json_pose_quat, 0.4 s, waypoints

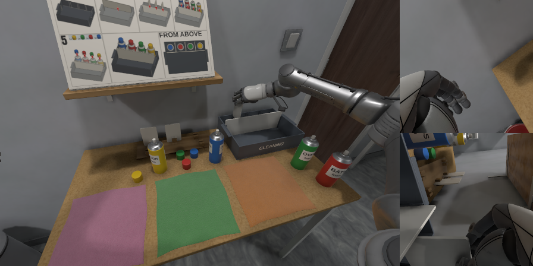R 782 -392 173, 76 13 -64, -3 99 17, 0, tips 18 44 132, 25 59 134, 8 61 135, -11 57 131. L 488 397 249, -3 14 -99, -99 -15 1, 69, tips 12 -8 134, 25 -93 135, 6 -93 135, -11 -94 131. Base. Head -15 38. Camera 138 -23 544, 76 -20 -62, -26 -97 0
{"right": {"position": [0.782, -0.392, 0.173], "rotation": [0.417, 0.024, 0.905, 0.083], "gripper": 0.000, "thumb": [0.018, 0.044, 0.132], "index": [0.025, 0.059, 0.134], "middle": [0.008, 0.061, 0.135], "ring": [-0.011, 0.057, 0.131]}, "left": {"position": [0.488, 0.397, 0.249], "rotation": [0.043, -0.756, 0.651, 0.055], "gripper": 0.069, "thumb": [0.012, -0.008, 0.134], "index": [0.025, -0.093, 0.135], "middle": [0.006, -0.093, 0.135], "ring": [-0.011, -0.094, 0.131]}, "base": [0.000, 0.000, 0.000], "head": [-0.262, 0.663]}

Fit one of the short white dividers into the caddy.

{"right": {"position": [0.783, -0.392, 0.163], "thumb": [0.019, 0.071, 0.119], "index": [0.021, 0.039, 0.123], "middle": [0.006, 0.051, 0.130]}}
